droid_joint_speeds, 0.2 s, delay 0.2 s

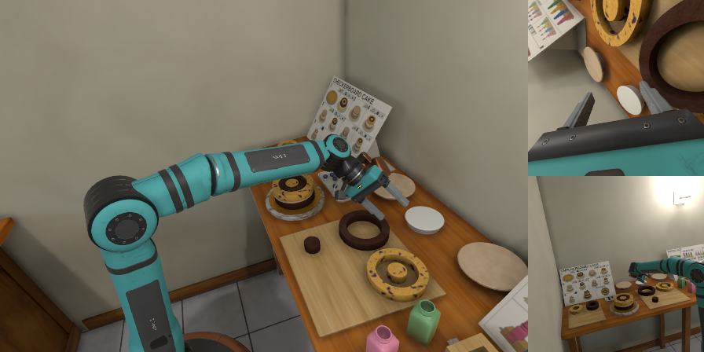R joints 16 4 102 -53 62 -3, 684 -350 108, 8 -77 -63, -9 63 -77, 81. Base. Camera 39 -569 702, 56 61 -56, 65 -74 -16

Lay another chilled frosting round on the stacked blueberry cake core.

[0.25, 0.22, 0.07, -0.93, -0.13, 0.72, 0.27, 0.000, 0.000, 0.00]
